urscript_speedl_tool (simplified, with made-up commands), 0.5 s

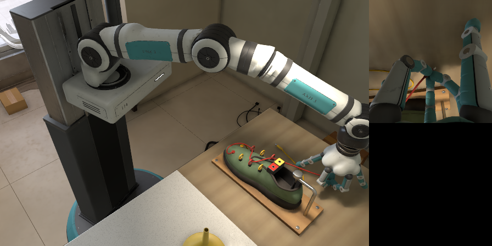R 441 795 580, 1 100 -1, -41 0 -91, 1, tips 0 -8 133, 95 -31 143, 5 4 130, -7 9 134, -97 -31 142. Base. Camera 825, 0 69 73, 100 0 0

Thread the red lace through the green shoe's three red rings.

speedl(in_tool([0.065, -0.021, -0.018, 0.00, 0.31, -0.07]), a=5)
rq_move(254)
set_thumb([0.000, 0.000, 0.000])
set_index([0.000, 0.000, 0.000])
set_middle([0.000, 0.000, 0.000])
set_ring([0.000, 0.000, 0.000])
set_little([0.000, 0.000, 0.000])
set_base([0.000, 0.000, 0.000])
